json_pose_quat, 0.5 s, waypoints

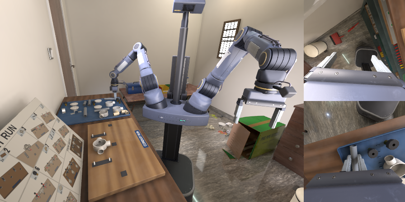R -114 -566 21, 0 0 -100, 91 42 0, 19. L 484 299 236, 0 0 -100, 0 -100 0, 110. Base. Camera 1002 16 478, -91 -19 -36, -22 98 4
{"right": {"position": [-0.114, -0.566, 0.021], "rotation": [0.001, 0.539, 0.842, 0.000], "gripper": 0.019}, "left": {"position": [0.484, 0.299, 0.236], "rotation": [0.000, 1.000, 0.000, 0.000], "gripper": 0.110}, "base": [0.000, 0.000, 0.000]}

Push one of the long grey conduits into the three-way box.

{"right": {"position": [-0.107, -0.570, 0.108], "rotation": [0.001, 0.531, 0.847, 0.000], "gripper": 0.001}}
